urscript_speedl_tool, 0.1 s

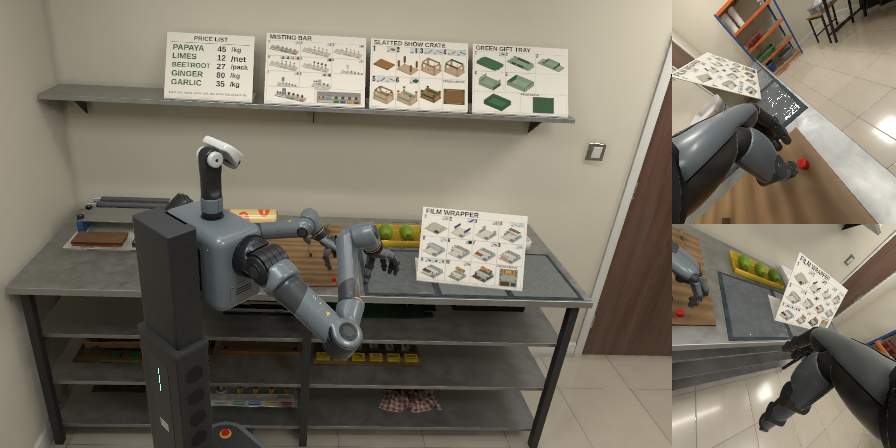R 192 931 1556, 0 100 0, 68 0 73, 96, tips 16 -10 123, 29 103 124, 6 104 125, -18 104 121. L 57 1059 1814, 5 100 -1, -100 5 6, 27, tips 17 -25 124, 25 -68 125, 6 -68 125, -13 -40 66. Base. Camera 1131, 2 43 90, 100 -6 0

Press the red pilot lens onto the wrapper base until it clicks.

speedl(in_tool([0.000, 0.000, 0.000, 0.00, 0.00, 0.00]), a=5) # right
rq_move(1) # right
set_thumb([0.000, 0.000, 0.000]) # right
set_index([0.000, 0.000, 0.000]) # right
set_middle([0.000, 0.000, 0.000]) # right
set_ring([0.000, 0.000, 0.000]) # right
speedl(in_tool([0.000, 0.000, 0.000, 0.00, 0.00, 0.00]), a=5) # left
rq_move(182) # left
set_thumb([0.000, 0.000, 0.000]) # left
set_index([0.000, 0.000, 0.000]) # left
set_middle([0.000, 0.000, 0.000]) # left
set_ring([0.000, 0.000, 0.000]) # left
set_base([0.000, 0.000, 0.00])
